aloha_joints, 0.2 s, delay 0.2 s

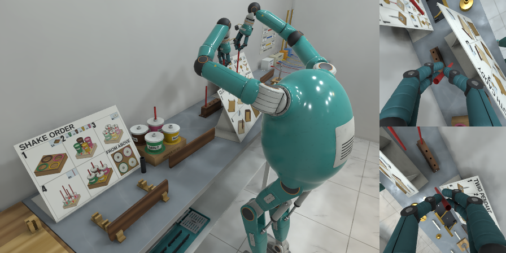R joints 115 59 -60 68 -82 104 -127, 569 -209 393, 25 14 -96, 95 -24 21, 2, tips 0 -10 145, 12 7 145, -12 11 146. L joints 108 38 -48 81 94 -99 55, 504 -17 338, 17 -30 -94, -95 22 -24, 1, tips 0 9 146, 12 -7 146, -12 -11 148. Torso joints 469. Base. Camera -491 1076 722, 68 -56 -48, -64 -77 0
[1.881, 0.659, -0.833, 1.418, 1.636, -1.726, 0.963, 0.01, 0.000, 0.009, 0.146, 0.012, -0.007, 0.146, -0.012, -0.011, 0.148, 2.008, 1.027, -1.040, 1.191, -1.426, 1.815, -2.224, 0.01, 0.000, -0.010, 0.145, 0.012, 0.007, 0.145, -0.012, 0.011, 0.146, 0.469, 0.000, 0.000, 0.000]

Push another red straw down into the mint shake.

[1.881, 0.660, -0.832, 1.422, 1.637, -1.727, 0.965, 0.00, 0.000, 0.005, 0.144, 0.012, -0.007, 0.146, -0.012, -0.006, 0.146, 2.008, 1.029, -1.039, 1.195, -1.425, 1.816, -2.221, 0.00, 0.000, -0.008, 0.144, 0.012, 0.007, 0.145, -0.012, 0.008, 0.145, 0.469, -0.001, 0.040, 0.021]
